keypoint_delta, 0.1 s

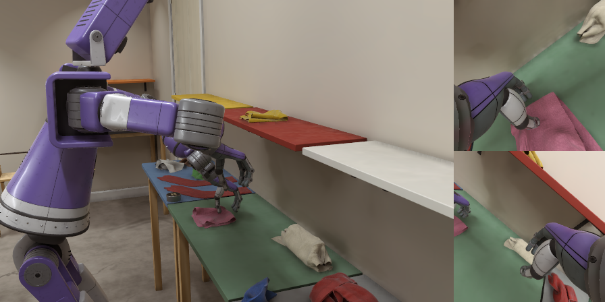R 13 372 1235, 12 99 4, 88 -13 45, 36, tips 15 21 124, 21 72 125, 4 72 125, -13 73 121. L -9 570 1565, -3 100 0, -95 -3 -31, 47, tips 15 -16 125, 21 -78 125, 4 -78 126, -13 -78 121. Base. Camera 605, 0 22 98, 100 2 0

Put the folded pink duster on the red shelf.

R513525477495500498503500501t500500500i500500500m500500500r500500500 L500506500504500501496500499t500500500i500500501m500500500r500500500 B500500500
